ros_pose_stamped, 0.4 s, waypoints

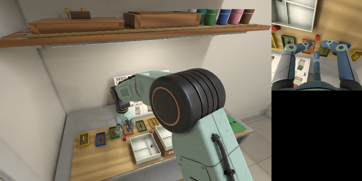R 506 125 99, 0 -1 -100, 29 96 -1, 32, tips 0 -24 147, 21 12 147, -21 12 147. Base. Head -16 34. Camera 60 186 662, 80 -23 -56, -28 -96 0
pose: {position: {x: 0.5062, y: 0.1248, z: 0.0988}, orientation: {x: 0.146, y: 0.989, z: -0.005, w: 0.002}}
gripper: {position: 0.0315}
thumb: {thumb_x: 0.0000, thumb_y: -0.0237, thumb_z: 0.1466}
index: {index_x: 0.0206, index_y: 0.0119, index_z: 0.1467}
middle: {middle_x: -0.0206, middle_y: 0.0118, middle_z: 0.1468}
base: {forward: 0.0000, left: 0.0000, turn_left: 0.000}
head: {pan: -0.279, tilt: 0.595}

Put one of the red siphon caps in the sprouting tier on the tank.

pose: {position: {x: 0.5075, y: 0.1303, z: 0.0984}, orientation: {x: 0.134, y: 0.991, z: -0.002, w: 0.001}}
thumb: {thumb_x: 0.0000, thumb_y: -0.0238, thumb_z: 0.1466}
index: {index_x: 0.0204, index_y: 0.0116, index_z: 0.1466}
middle: {middle_x: -0.0210, middle_y: 0.0119, middle_z: 0.1471}
